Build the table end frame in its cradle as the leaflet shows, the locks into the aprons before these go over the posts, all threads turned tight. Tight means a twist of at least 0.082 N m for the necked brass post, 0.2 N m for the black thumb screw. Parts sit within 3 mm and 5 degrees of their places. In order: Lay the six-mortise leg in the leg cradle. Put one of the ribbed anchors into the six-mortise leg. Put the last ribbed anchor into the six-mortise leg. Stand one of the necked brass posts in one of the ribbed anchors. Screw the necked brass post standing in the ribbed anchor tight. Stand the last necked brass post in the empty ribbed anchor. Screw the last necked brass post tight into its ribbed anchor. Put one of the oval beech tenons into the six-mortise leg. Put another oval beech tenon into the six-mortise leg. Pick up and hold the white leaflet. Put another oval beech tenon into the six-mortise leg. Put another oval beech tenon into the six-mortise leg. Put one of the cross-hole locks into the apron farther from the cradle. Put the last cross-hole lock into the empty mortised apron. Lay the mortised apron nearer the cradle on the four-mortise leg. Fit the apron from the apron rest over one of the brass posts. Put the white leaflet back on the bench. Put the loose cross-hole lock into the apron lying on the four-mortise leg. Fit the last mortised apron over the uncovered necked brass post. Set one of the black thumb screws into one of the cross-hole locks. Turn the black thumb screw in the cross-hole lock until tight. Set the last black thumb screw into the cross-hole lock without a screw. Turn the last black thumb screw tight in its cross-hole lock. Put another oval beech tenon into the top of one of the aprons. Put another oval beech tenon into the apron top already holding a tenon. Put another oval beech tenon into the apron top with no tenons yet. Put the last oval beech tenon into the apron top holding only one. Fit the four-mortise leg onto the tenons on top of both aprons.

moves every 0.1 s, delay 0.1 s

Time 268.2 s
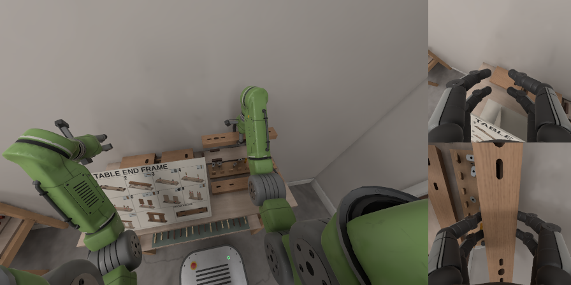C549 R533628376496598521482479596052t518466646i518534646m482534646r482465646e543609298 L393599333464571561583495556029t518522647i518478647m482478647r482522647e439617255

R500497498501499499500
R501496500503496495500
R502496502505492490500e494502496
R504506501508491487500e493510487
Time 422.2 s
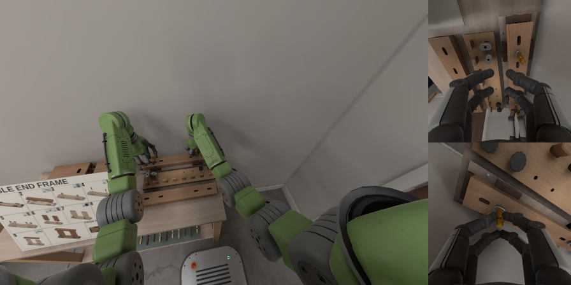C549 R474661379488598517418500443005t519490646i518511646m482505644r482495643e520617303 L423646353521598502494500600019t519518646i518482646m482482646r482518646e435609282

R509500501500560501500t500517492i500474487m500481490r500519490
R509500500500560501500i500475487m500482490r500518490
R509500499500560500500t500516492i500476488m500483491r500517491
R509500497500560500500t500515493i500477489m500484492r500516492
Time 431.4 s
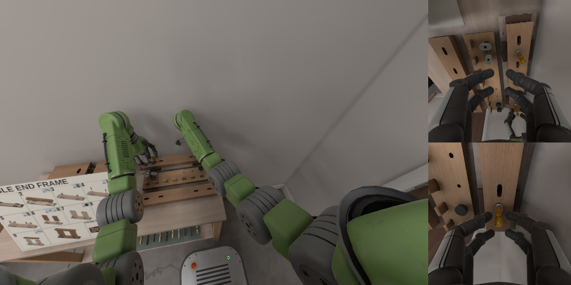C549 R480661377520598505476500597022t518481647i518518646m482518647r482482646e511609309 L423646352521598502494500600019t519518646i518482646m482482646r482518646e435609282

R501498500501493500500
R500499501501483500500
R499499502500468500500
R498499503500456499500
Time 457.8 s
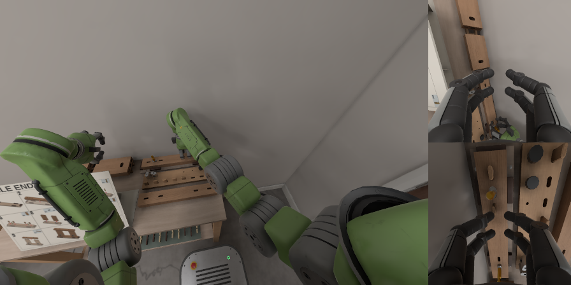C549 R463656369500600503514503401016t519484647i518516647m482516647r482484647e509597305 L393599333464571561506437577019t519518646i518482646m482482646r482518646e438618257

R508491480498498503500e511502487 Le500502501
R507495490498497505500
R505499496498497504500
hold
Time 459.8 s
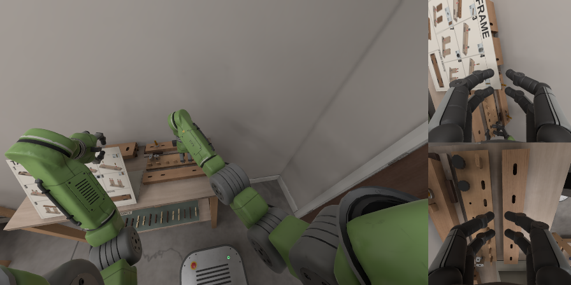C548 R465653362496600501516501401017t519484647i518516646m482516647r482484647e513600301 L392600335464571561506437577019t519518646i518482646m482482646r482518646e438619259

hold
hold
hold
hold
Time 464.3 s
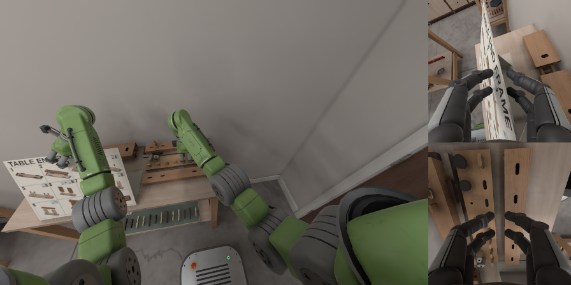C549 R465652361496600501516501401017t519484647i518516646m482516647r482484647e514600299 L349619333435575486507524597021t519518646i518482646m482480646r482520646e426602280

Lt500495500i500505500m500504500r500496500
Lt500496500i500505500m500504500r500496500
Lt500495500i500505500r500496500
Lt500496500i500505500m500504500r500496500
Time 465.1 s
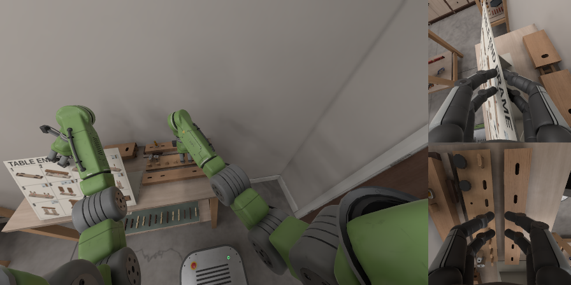C548 R465652361496600501516502401017t519484647i518516646m482516647r482484647e514600299 L349619334435575486507524597003t519507647i518488647m482488646r482511646e426602280

Lt500501500r500496500
Lr500496500
Lt500489495i500515494m500516494r500487494
L501499499t500478488i500529484m500531484r500473483
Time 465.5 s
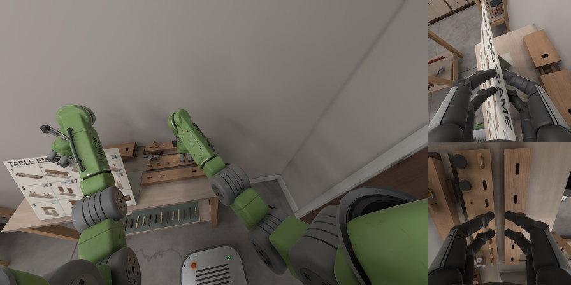C549 R465652361496600501516501401017t519484647i518516646m482516647r482484647e514600299 L349619334435575486507524597003t519507647i518487646m482487646r482506646e426602280

Lt500471481i500538474m500540473r500464472
L502497496501499501500i500536475m500538474r500465473
L504494489503498502500i500535476
L505490481505497502500i500535477m500537475
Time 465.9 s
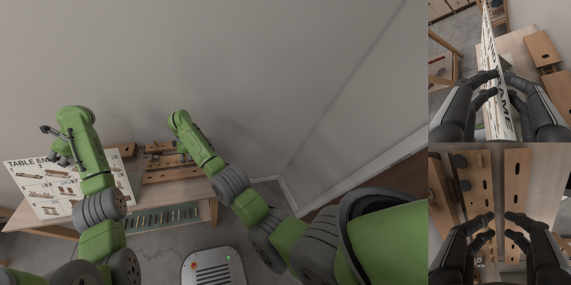C549 R465652361496600501516501401017t519484647i518516646m482516647r482484647e514600299 L349619333435574485506524597000t519504646i518491645m482490645r482504645e426602280

L506487474506496503500
L507487470507494504500
L508488469508494504500
L507490468507494503500
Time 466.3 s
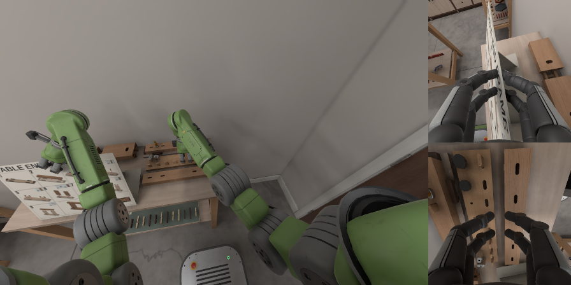C548 R465652361496600501516501401017t519484647i518516646m482516647r482484647e514600299 L351614322432572488499515599000t519504646i518491645m482491645r482503645e429605273

L507491468507493502500
L507491468507493502500
L507491470507493502500
L506486476505495502500
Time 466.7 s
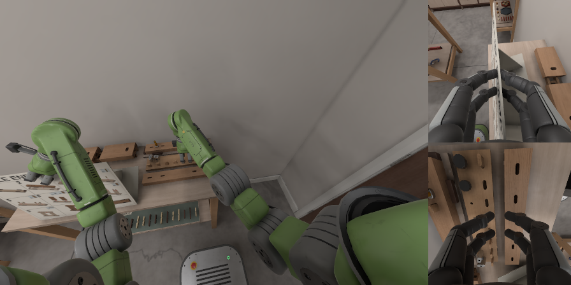C549 R465652361496600501516501401017t519484647i518516646m482516647r482484647e514600299 L354611310430571490491505599000t519503645i518491645m482491645r482503644e433609264

L504479487502497501500i500536476r500467475
L498475487501495500500
L489479475501490499500e488490504
L481485459502485499500e484493499
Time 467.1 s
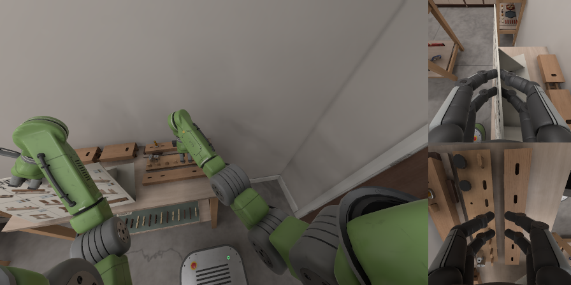C548 R465652361496600501516501401017t519484647i518516646m482516647r482484647e514600299 L354603303431571488484501599000t519503645i518491645m482491645r482503644e433607262

L477489449502480498500e483493496
L476491444502478499500
L478495443502476499500
L481499443501476500500
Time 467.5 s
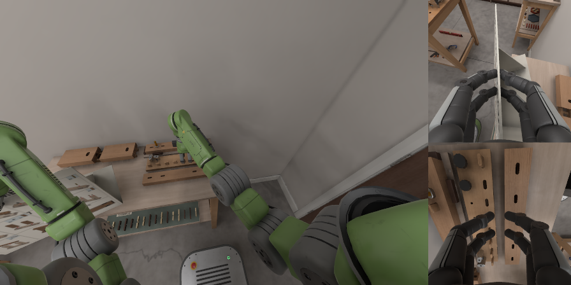C548 R465653361496600501516501401017t519484647i518516646m482516647r482484647e514600299 L344600282438573472457499591000t519503645i518491645m482491645r482503644e427604260

L484501442500475500500
L486505442499475500500
L489508442498475501500
L492514442497475501500
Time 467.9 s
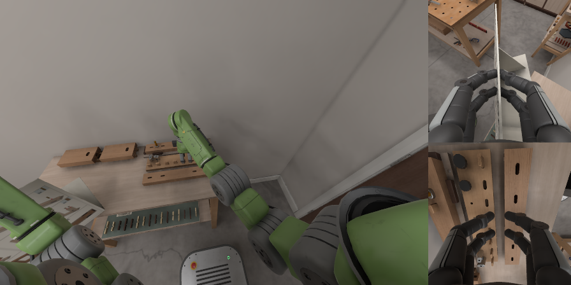C548 R465653361496600501516501401017t519484647i518516646m482516647r482484647e514600299 L337602258452574452429499570000t519503645i518491645m482491645r482503644e421602255

L495520443497476500500i500536475m500537474r500468476
L498527446496476500500
L501533450496477500500
L503529462496482500500
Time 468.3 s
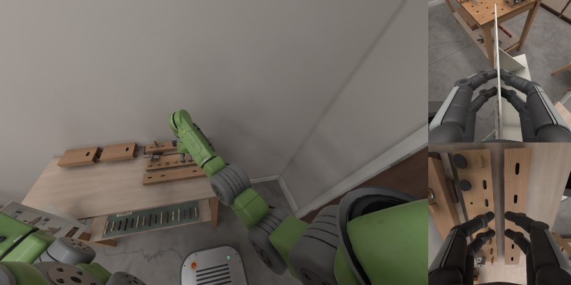C548 R465653361496600501516501401017t519484647i518516646m482516647r482484647e514600299 L336611235472571435409502542000t519503645i518491645m482491645r482503644e417604250

L503515481
hold
hold
hold
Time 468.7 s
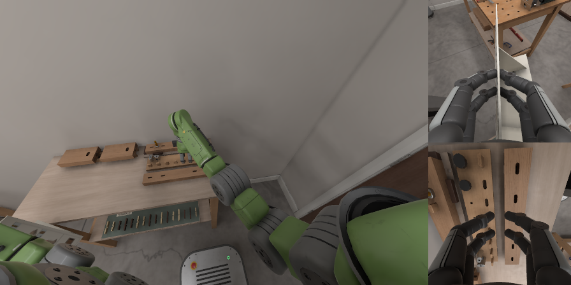C548 R466653361496600501516501401017t519484647i518516646m482516647r482484647e515600299 L337618228480569431405503531000t519503645i518491645m482491645r482503644e416607248

hold
L504519486500493500500
L507540473499485501500
L510553469499483500500t500474483r500468478
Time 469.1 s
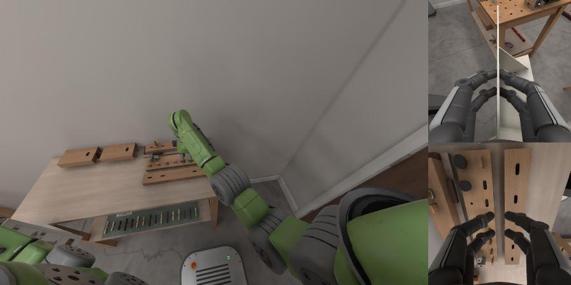C548 R465653361496600501516501401017t519484647i518516646m482516647r482484647e514600299 L337623224484569430403503525000t519503645i518491645m482491645r482503644e415608247

L512553473500484501500
L515554478501485501500
L518554482502485501500
L520554485503486501500
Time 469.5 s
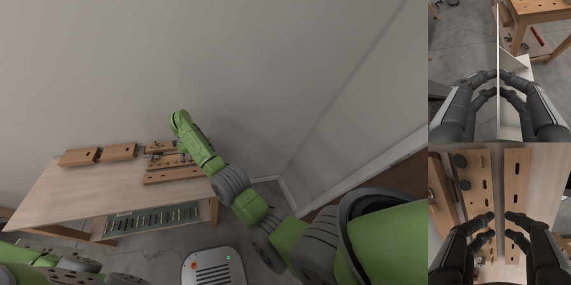C548 R466653361496600501516502401017t519484647i518516646m482516647r482484647e515600299 L343645214500569428400503502000t519503645i518491645m482491645r482503644e417618243

L522554486503486501500
L523554487503487501500
L525553488503487501500
L527552489502487501500
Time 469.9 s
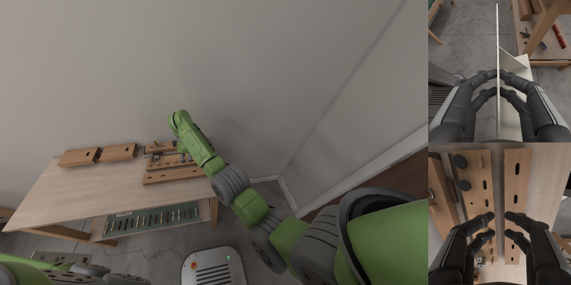C548 R466653361496600501516501401017t519484647i518516646m482516647r482484647e515600299 L352669208514572432402502482000t519503645i518491645m482491645r482503644e419627240

L530552491502488501500
L532551492501489501500
L533550492500490500500
L534549493499492500500
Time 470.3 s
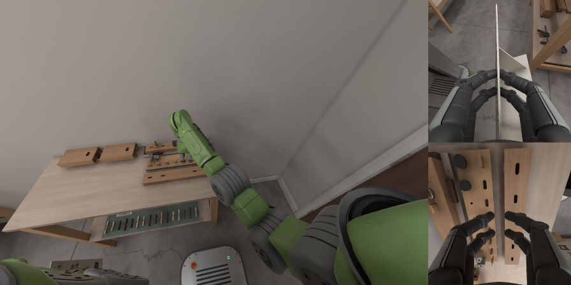C548 R466653361496600501516501401017t519484647i518516646m482516647r482484647e514600299 L364691205525573436406502465000t519503645i518491645m482491645r482503644e424634238

L536548494499494500500i500537474m500538474r500469478
L537547494498496500500
L538547494497497500500
L539546495497500500500
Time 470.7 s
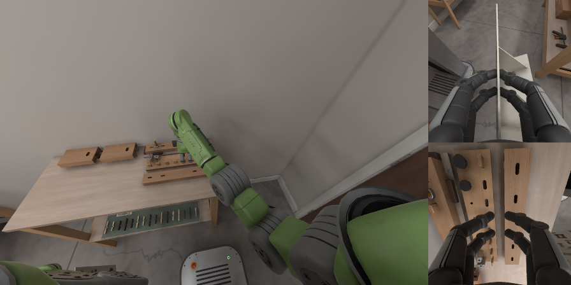C548 R465653361496600501516501401017t519484647i518516646m482516647r482484647e514600300 L379711203532571437410502457000t519503645i518491645m482491645r482503644e431640237

L541546495498502500500
L542545496498505500500
L542544496498507501500
L543543497499509501500
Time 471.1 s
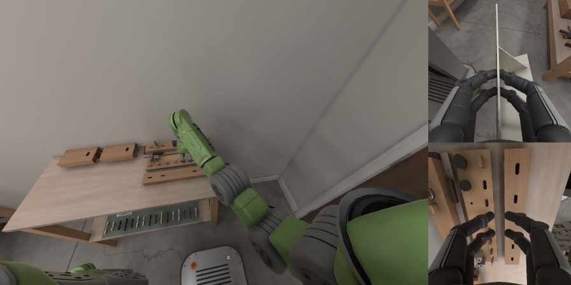C548 R465653361496600501516501401017t519484647i518516646m482516647r482484647e514600300 L396731201530567433408502461000t519503645i518491645m482491645r482503644e439644236

L544543497501511501500
L544541498502514501500
L543538498503515501500
L535530499504513501500
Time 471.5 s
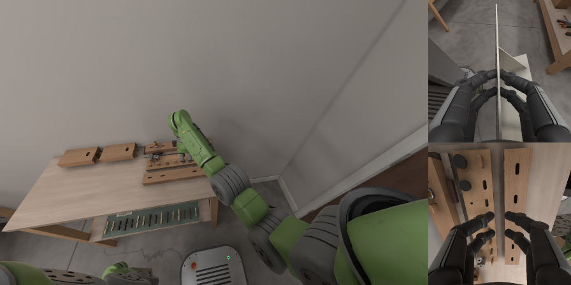C548 R465653361496600501516502401017t519484647i518516646m482516647r482484647e514600300 L413749200518568429403501476000t519503645i518491645m482491645r482503644e448646236

L525521499504510501500
L513510500
hold
L500499500
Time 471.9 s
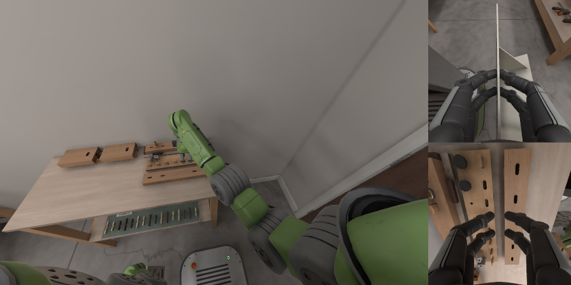C548 R465653361496600501516502401017t519484647i518516646m482516647r482484647e514600300 L421757200510570430401501488000t519503645i518491645m482491645r482503644e454647234

L501499499501500500500
hold
hold
Lm500538473r500469479
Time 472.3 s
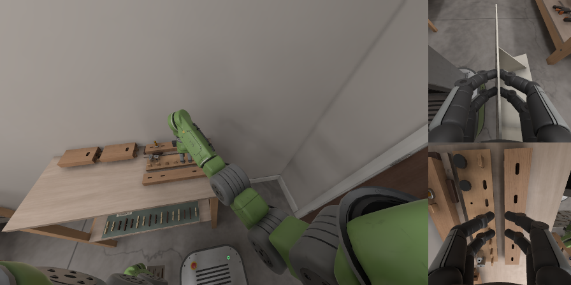C548 R465653361496600501516501401017t519484647i518516646m482516647r482484647e514600300 L421757200510571430401502488000t519503645i518491645m482491645r482503644e455647234

L500499500
L499499500
L499500501
hold
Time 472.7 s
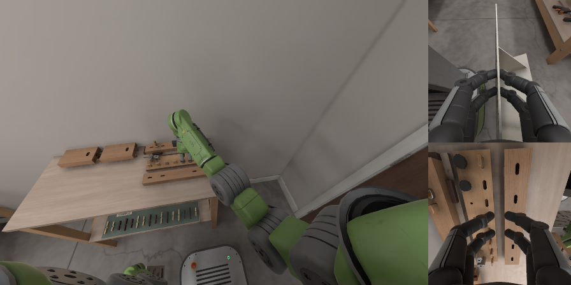C548 R465653361496600501516501401017t519484647i518516646m482516647r482484647e514600300 L421757200510571430401502488000t519503645i518491645m482491645r482503644e454647234

hold
hold
B500501500
B500505500
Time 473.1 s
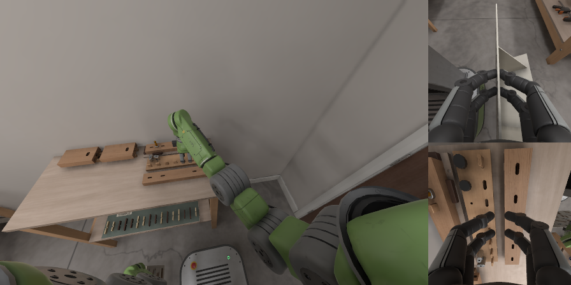C548 R465653361496600501516501401017t519484647i518516646m482516647r482484647e514600300 L421757200510571430401502488000t519503645i518491645m482491645r482503644e454647234

B502511500
B503517500
B504523500
B505529501
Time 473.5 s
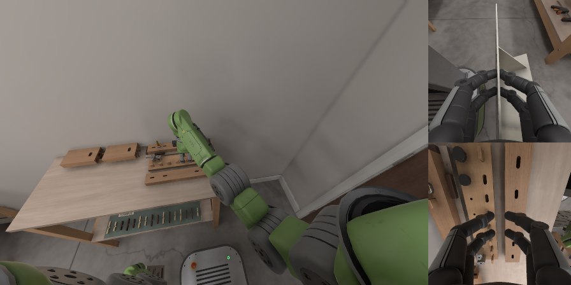C548 R465653361496600501516502401017t519484647i518516646m482516647r482484647e514600300 L420757200510571430401501488000t519503645i518491645m482491645r482503644e454647235

B506534501
B507539501
B507544500
B508548500
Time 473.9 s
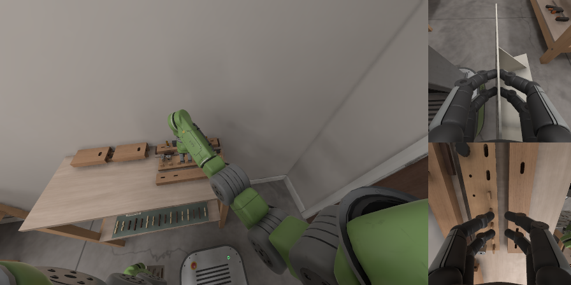C548 R465653361496600501516501401017t519484647i518516646m482516647r482484647e516600300 L420757200510571430401502488000t519503645i518491645m482491645r482503644e456647234

Li500537473r500470480 B509552501
B510556501
B510560501
B510562501
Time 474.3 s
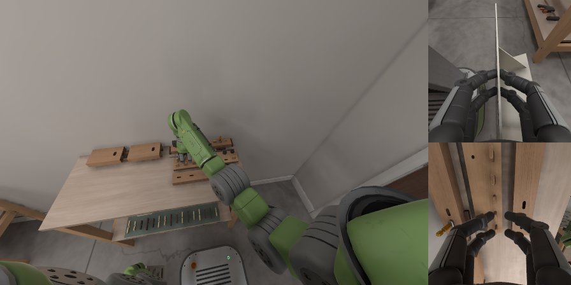C548 R465653361496600501516502401017t519484647i518516646m482516647r482484647e516600300 L420757200510571430401502488000t519503645i518491645m482491645r482503644e456647235

B511564501
B511566501
B512568501
B512568501
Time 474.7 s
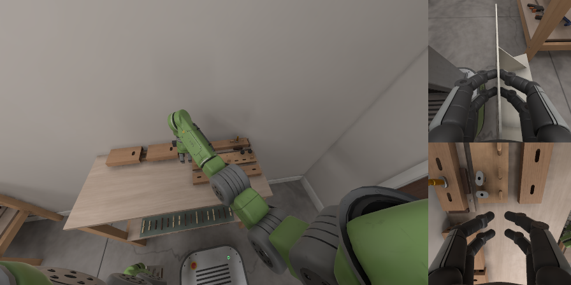C548 R465653361496600501516501401017t519484647i518516646m482516647r482484647e517600300 L421757200510571430401502488000t519503645i518491645m482491645r482503644e457647235

B512568500
B511568500
B511567501
B511565501
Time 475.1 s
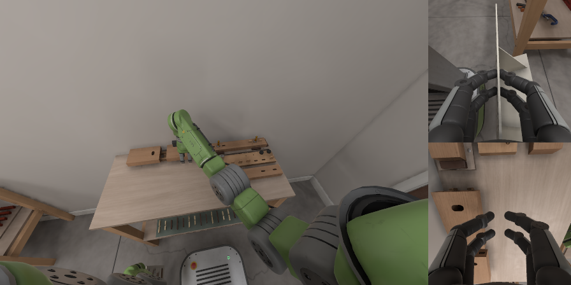C548 R465653361496600501516501401017t519484647i518516646m482516647r482484647e518600299 L421757200510571430401502488000t519503645i518491645m482491645r482503644e458647234

B511564501
B510561501
B510558501
B510555501
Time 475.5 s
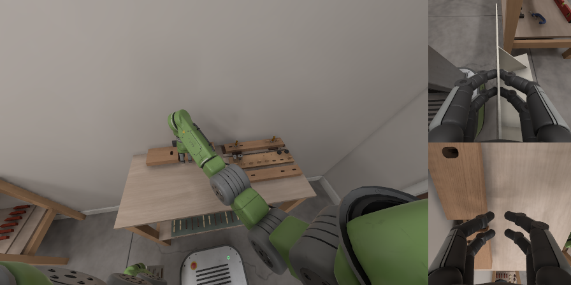C548 R465653361496600501516501401017t519484647i518516646m482516647r482484647e518600300 L421757200510571430401502488000t519503645i518491645m482491645r482503644e458647235

B509551501
B508546500
B507542500
B506537500
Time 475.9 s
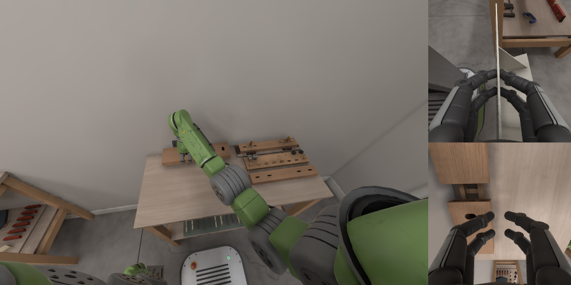C548 R466653361496600501516501401017t519484647i518516646m482516647r482484647e517600300 L422757200510571430401502488000t519503645i518491645m482491645r482503644e457647234

B505532501
B505526501
B504521500
B502515500
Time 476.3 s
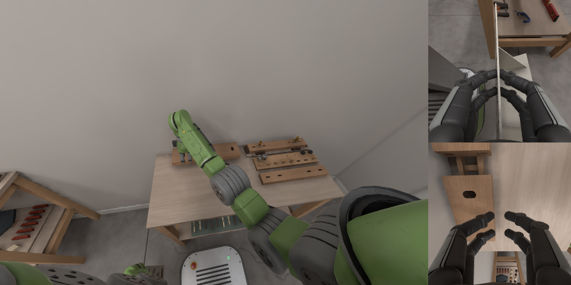C548 R466653361496600501516502401017t519484647i518516646m482516647r482484647e516600300 L422757200510571430401502488000t519503645i518491645m482491645r482503645e456647235

B501509500
hold
hold
hold
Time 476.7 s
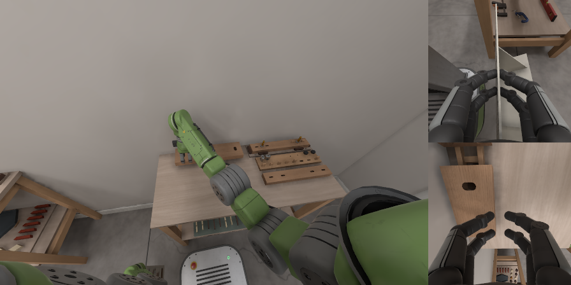C548 R466653361496600501516501401017t519484647i518516646m482516647r482484647e515600300 L422757200510571430401502488000t519503645i518491645m482491645r482503644e455647235

Lt500475483i500538472m500538472r500470481
hold
hold
hold
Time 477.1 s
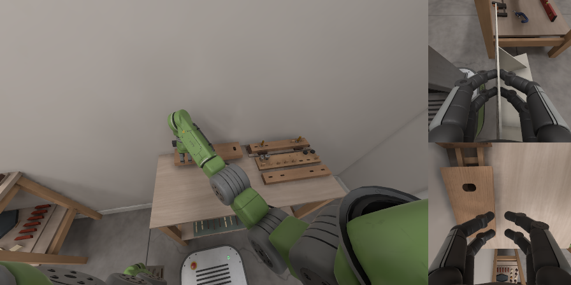C548 R465653361496600501516501401017t519484647i518516646m482516647r482484647e514600300 L421757200510571430401502488000t519503645i518491645m482491645r482504645e454647234

hold
hold
R515495502497503504500t500501500i500499500m500499500r500501500
R530491505494505509500
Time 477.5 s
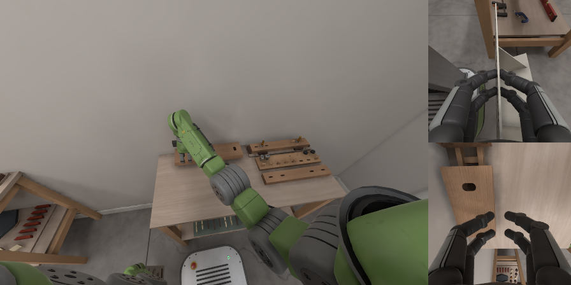C548 R465653361496600501516501401017t519484647i518516646m482516647r482484647e514600300 L421757200510571430401502488000t519503645i518491645m482491645r482504645e454647235

R548493509492506511500
R560499511490504511500
R566502513490502509500
R566502513492500506500
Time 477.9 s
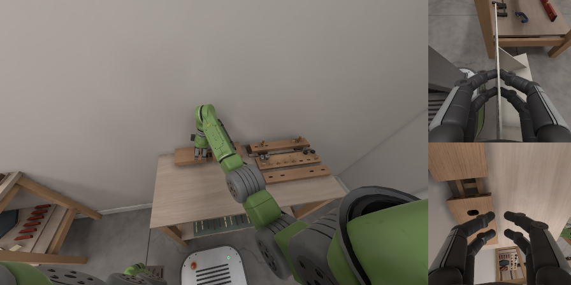C548 R485651365481598489510491401015t519485647i518516646m482516646r482485647e526602301 L421757200510571430401502488000t519503645i518491645m482491645r482504645e454647235

R565503511494499504500
R565503510496499504500
R566505508498501504500
R566506506501503504500
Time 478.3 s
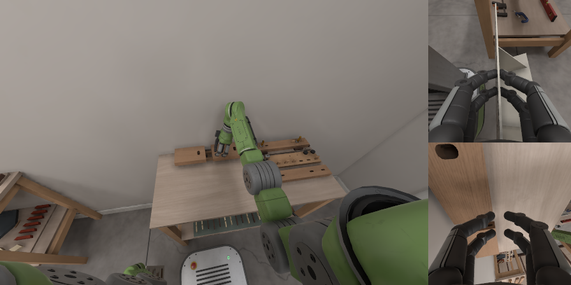C548 R511652370474595482512484402015t519485647i518516646m482516646r482485647e539600305 L421757200510571430401502488000t519503645i518491645m482491645r482504645e454647234

R567507503503506505500e531504493
R566506501505508506500e531506489
R567507498506508506500e531508486
R566507496507507507500e530509486
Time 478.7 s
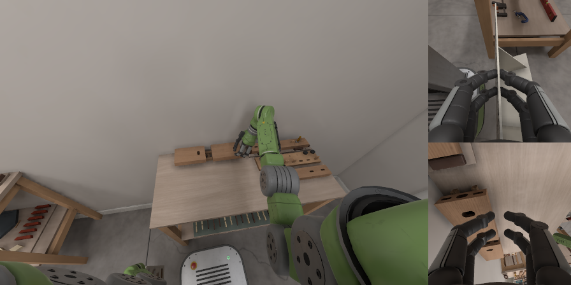C548 R538655372464593489504490401015t519485647i518516646m482516646r482485647e552602303 L420757200510571430401502488000t519503645i518491645m482491645r482504645e453647234

R566505493507505507500
R565505490506501506500
R563505487504495506500
R558506486503490506500e532493507
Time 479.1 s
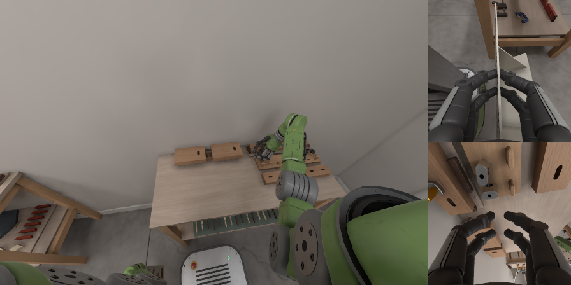C548 R565657370455589499500499400015t519485647i518516646m482516646r482485647e564604299 L420757200510571430401502488000t519503645i518491645m482491645r482504645e453647235

R544508487501489504500e526495510
R528509490500490503500e518499509
R512506494500494501500e508501506 Le498499500
Re502501502
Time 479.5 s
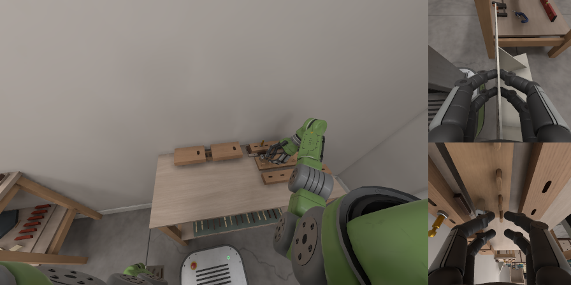C548 R581660365449586493514500401015t519485647i518516646m482516646r482485647e575601302 L420756200510571430401501488000t519503645i518491645m482491645r482504645e454647234

R499499498
hold
hold
hold
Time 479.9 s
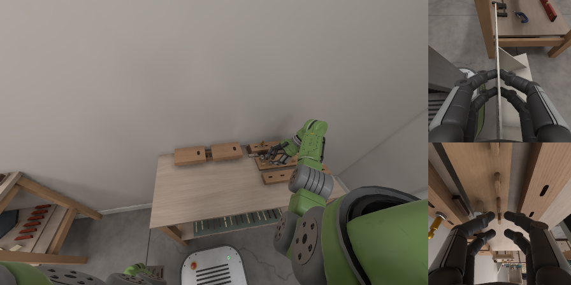C548 R582661365450586493515501401015t519485647i518516646m482516646r482485647e576602302 L421757200510571430401502488000t519503645i518491645m482491645r482504645e453647235

R499499500
R498499500
R498499500
hold
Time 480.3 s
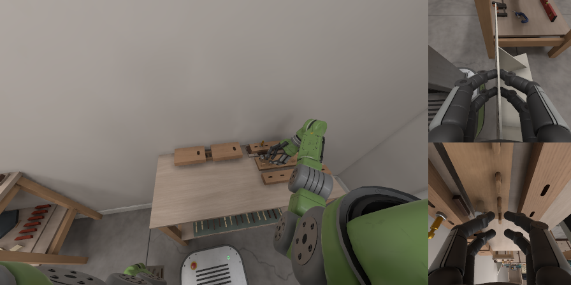C548 R581661365450586493515500401015t519485647i518516646m482516646r482485647e576602302 L420757200510571430401501488000t519503645i518491645m482491645r482504645e453647234

hold
hold
R500506499499499499500 Le509506498
R500512498
R500514498
